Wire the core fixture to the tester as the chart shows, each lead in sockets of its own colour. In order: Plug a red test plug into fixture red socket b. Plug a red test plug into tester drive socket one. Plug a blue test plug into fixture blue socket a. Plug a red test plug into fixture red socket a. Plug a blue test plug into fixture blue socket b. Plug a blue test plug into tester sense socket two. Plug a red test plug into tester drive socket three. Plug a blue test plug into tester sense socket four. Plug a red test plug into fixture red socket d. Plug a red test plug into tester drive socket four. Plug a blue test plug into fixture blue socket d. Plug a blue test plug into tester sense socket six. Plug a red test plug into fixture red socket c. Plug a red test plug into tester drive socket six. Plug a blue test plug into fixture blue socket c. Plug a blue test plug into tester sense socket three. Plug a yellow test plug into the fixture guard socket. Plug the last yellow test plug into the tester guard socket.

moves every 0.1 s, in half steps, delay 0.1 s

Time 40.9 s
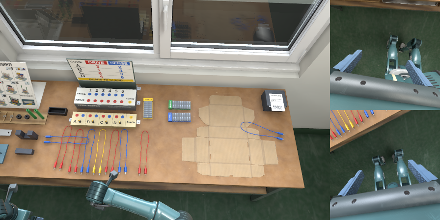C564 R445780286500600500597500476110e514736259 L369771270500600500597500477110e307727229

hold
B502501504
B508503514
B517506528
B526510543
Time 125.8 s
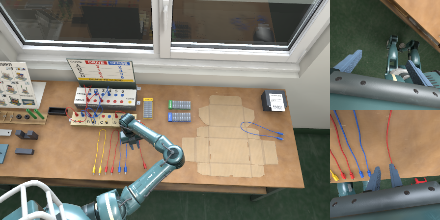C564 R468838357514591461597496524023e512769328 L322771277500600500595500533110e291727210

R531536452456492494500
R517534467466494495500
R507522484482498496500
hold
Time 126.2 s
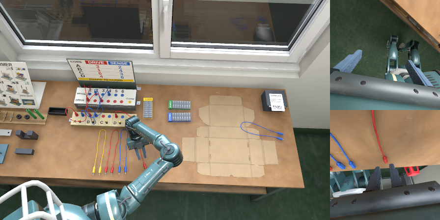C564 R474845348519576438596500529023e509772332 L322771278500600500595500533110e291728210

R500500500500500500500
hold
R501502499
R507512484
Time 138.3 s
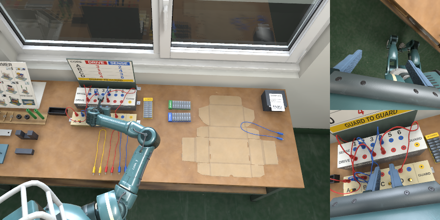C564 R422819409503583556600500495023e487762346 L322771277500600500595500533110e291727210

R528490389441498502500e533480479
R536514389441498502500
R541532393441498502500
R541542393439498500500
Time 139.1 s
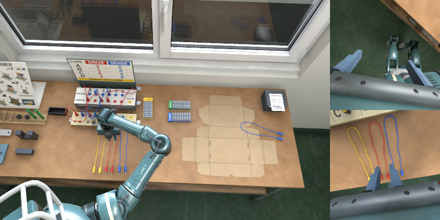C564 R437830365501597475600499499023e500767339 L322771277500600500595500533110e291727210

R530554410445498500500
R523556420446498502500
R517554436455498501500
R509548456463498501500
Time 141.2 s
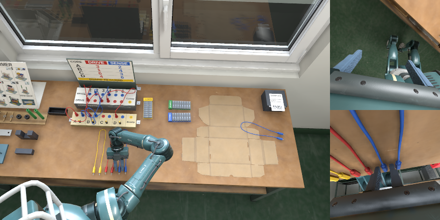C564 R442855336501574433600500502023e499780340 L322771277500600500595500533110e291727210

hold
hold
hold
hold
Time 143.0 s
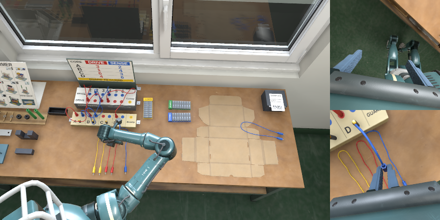C564 R442834375518596524594490468013e501766338 L322771277500600500595500533110e291727210

R501484598558514486500
R501484595555514486500
R501486592553514487500
R501500586539510490500
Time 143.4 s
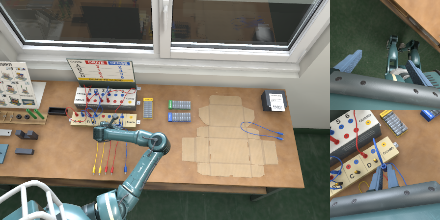C564 R442830395531576557590497456013e493766344 L322771278500600500595500533110e291727210

R501524581518504495500
R502546571
R501558551
R501550528
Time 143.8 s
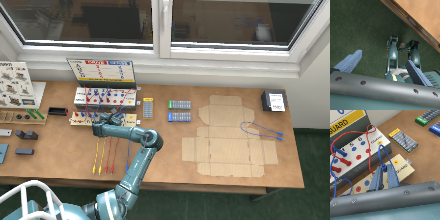C564 R443834410535567565588501452013e487769347 L322771278500600500595500533110e291727210

R500528511
R501508501500500500500
hold
R501502499
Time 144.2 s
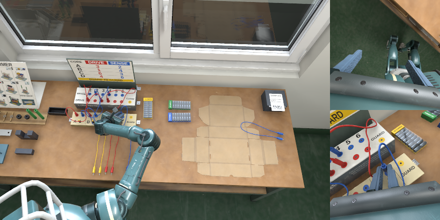C564 R442840414535567566588501453013e485772348 L322771278500600500595500533110e291727210

hold
hold
hold
hold
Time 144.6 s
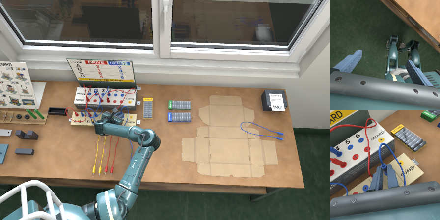C564 R443840413535567565588500453013e485773348 L322771278500600500595500533110e291727210

R500512500
R500524500
R500530500
R499526499
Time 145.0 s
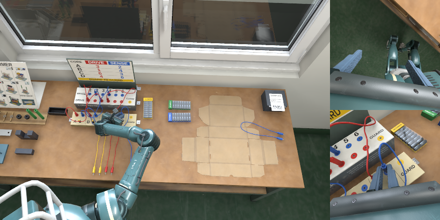C564 R443844413535567565588500452013e484774348 L322771278500600500595500533110e291727210

R499516499
hold
hold
hold
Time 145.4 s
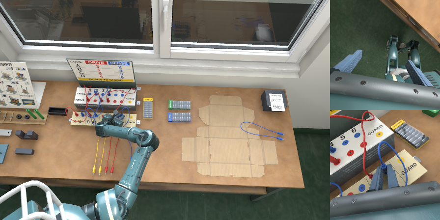C564 R443846413535566566588501452013e484775349 L322771277500600500595500533110e291727210

R503520497496500502500
R504534496492500503500e496506502
R504544493490498502500
R505552491487498502500
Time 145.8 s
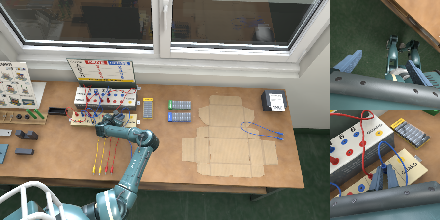C564 R443847413535567565588501452013e483775349 L322771277500600500595500533110e291727210

R505546491
R505544491487500502500
R504530496492500500500
R503514497496500502500
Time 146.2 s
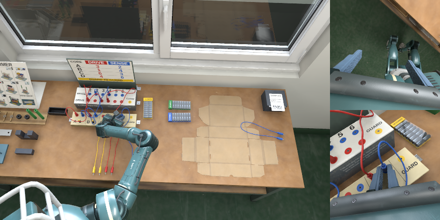C564 R443848413535567566588500453013e483776349 L322771277500600501595500533110e291727210

R501508499497500500500
R500502500499500501500
hold
hold
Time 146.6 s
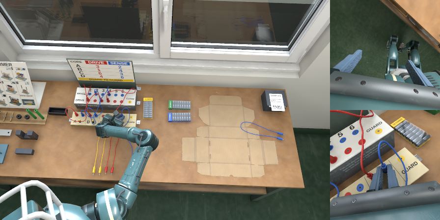C564 R443848413535567566588500453013e483776349 L322771277500600500595500533110e291727210

R500502500500500500510
hold
hold
hold
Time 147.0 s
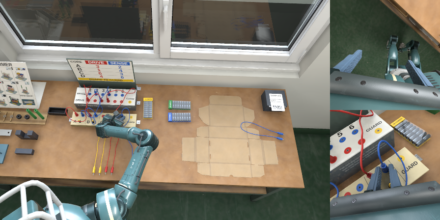C564 R443848413535567566588500453023e483776349 L322771278500600500595500533110e291727210

R494488489
R484468468
R475452451492498503500
R469448440473496508500
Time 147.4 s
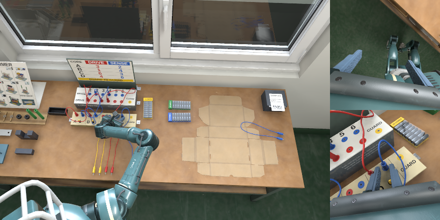C564 R440844409535567565588500453023e484773348 L322771278500600500595500533110e291727210

R480456428457494514500
R500472415447492518500
R523488409443492520500
R536498410443492520500
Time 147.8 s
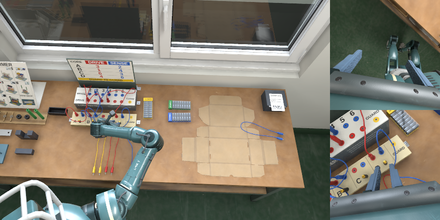C564 R437836396525585547590497457023e491768345 L322771278500600500595500533110e291727210

R541502410441490521500
R543506408440490520500
R543506408440490520500
R544504410441490519500
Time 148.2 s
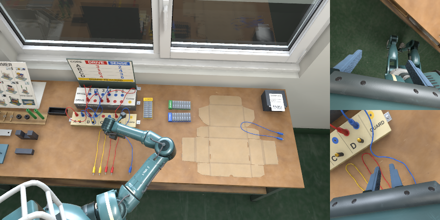C564 R446836374508600504594494466023e507770334 L322771277500600500595500533110e291727210

R544506410443492520500e536508462
R541510410441492521500
R534518411443492520500
R526530420444492519500
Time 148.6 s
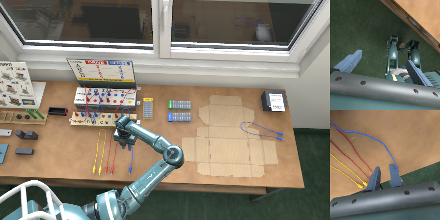C564 R455838355494593463597496475023e514772326 L322771277500600500595500533110e291727210

R515536437452492515500
R507536457464494512500
R501528476476496508500
R498514490
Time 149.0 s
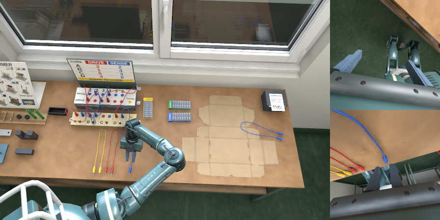C564 R458844344488578438598499480023e513776327 L322771278500600500595500533110e291727210

hold
hold
R500500500500500500500
R498510490
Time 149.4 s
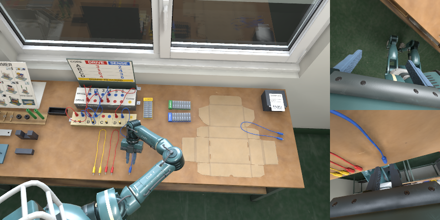C564 R458846343488574434598500481023e512776328 L322771278500600500595500533110e291727210

R496526469
R495540459
R495546465
R497538480
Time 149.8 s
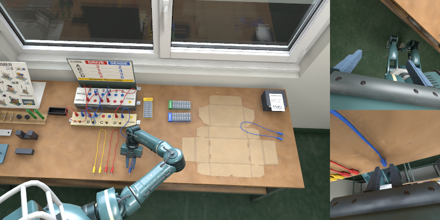C564 R457853336488574434598500481023e513779327 L322771277500600500595500533110e291727210

R498518493
hold
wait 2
R500504500501500501477
hold
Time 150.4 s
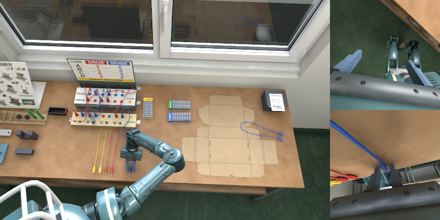C564 R457855335488574434598500481023e513779327 L322771277500600500595500533110e291727210

hold
hold
hold
hold
hold
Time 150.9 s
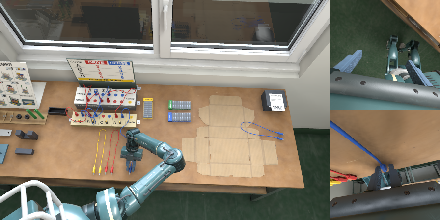C564 R457855335488574434598500481014e513779327 L322771277500600500595500533110e291727210

hold
R497490506507500501500
R498464514518498498500
R499434533531498496500
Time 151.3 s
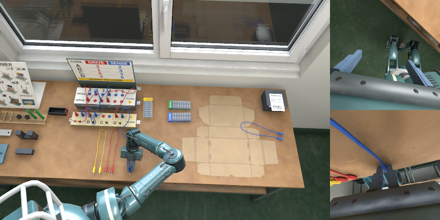C564 R457854336488576437598500482013e514778326 L322771278500600500595500533110e291727210

R500414552541498495500
R495410575547498494500e509468484
R491414596551496493500e499470501
R486424614554496493500e486474517
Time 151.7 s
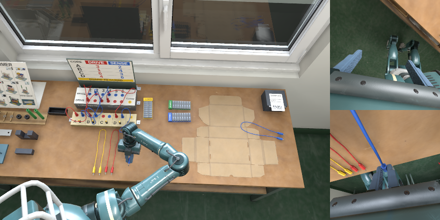C564 R456838346491591459599502483013e517773322 L322771277500600500595500533110e291727210

R482434626554496493500e475474529
R481438631555496494500
R481442634556496493500
R480446635556496493500
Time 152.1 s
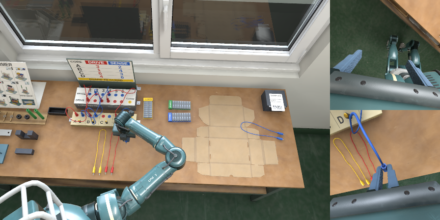C564 R453824371497600496599503487013e513768327 L322771278500600500595500533110e291728210

R478456639555496494500
R479466642555496494500
R480476643555496494500e463494534
R477486644556496493500e459496535
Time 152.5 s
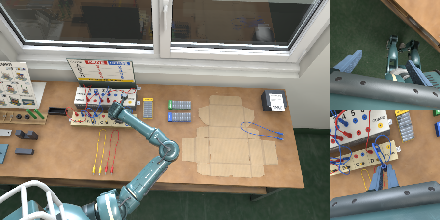C564 R449814400501594535600502491013e506765334 L322771277500600500595500533110e291728210

R477492644556496493500e454504537
R478504631549496494500e452514537
R483518611535498498500
R488540582521498498500
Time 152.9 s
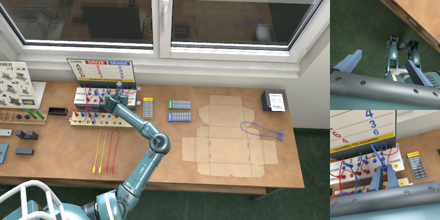C564 R443811433504572569600500494013e493766343 L322771278500600500595500533110e291727210

R493566554510498498500
R498580531
R500580517
R502556507
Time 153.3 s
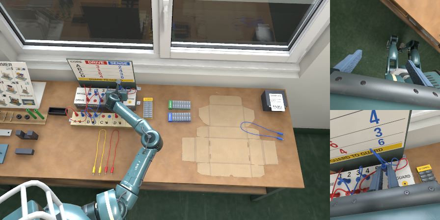C564 R442822443504567574600500495013e488771347 L322771278500600500595500533110e291727210

R501528501
hold
hold
hold
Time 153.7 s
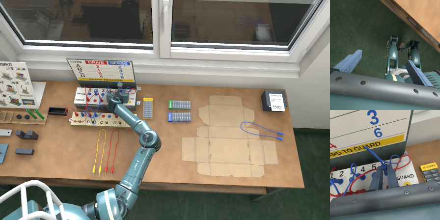C564 R442829444504567574600500495013e487774347 L322771278500600500595500533110e291727210

hold
R497496483
R496494469
R496506475
R498522490
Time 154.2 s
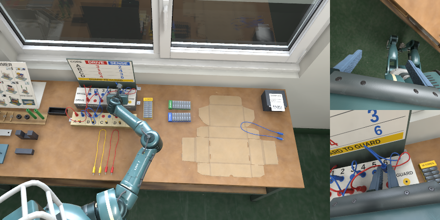C564 R442828440504567574600500495013e489774346 L322771277500600500595500533110e291727210

R500524506
R500514517
R502504521
R501502520
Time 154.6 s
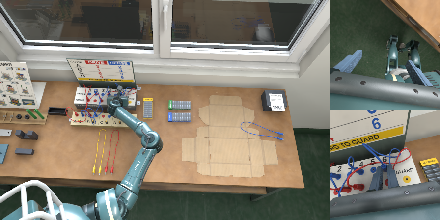C564 R442832441504567574600500495013e488775347 L322771278500600500595500533110e291727210

R500500514
hold
hold
hold
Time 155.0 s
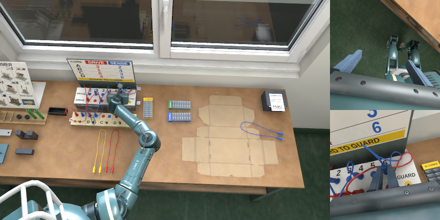C564 R442832444504567574600500495013e486776348 L322771277500600500595500533110e291727210

hold
R499500499
R499510499
R501522499
R503532500497502500500
R503540497494500500500
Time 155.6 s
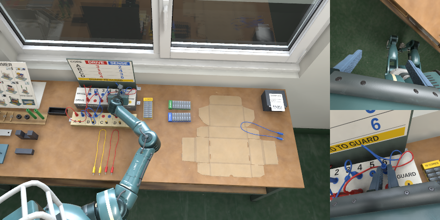C564 R442834444504567574600500495013e486776348 L322771277500600500595500533110e291727210

R504544496492500500500
R504550496490500499500
R504544496
R504542496
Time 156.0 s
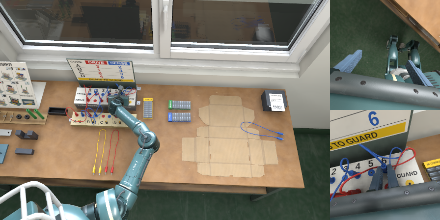C564 R442837444504567574600500494013e485778348 L322771277500600501595500533110e291727210

R503528497493500499500
R500514497497500500500
R499506499
R499502499499500501500
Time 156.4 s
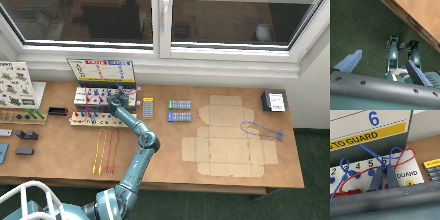C564 R442837444504567574600500494013e485778348 L322771277500600500595500533110e291727210

hold
hold
R499502499499500501510
hold
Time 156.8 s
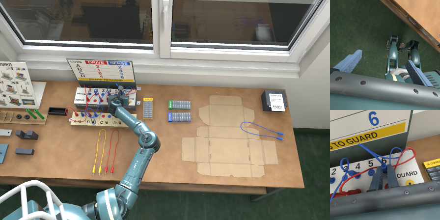C564 R442837444504566575600500494013e485778348 L322771277500600500595500533110e291727210

R500500500
R501500501499500499500
R503498497
R499482480
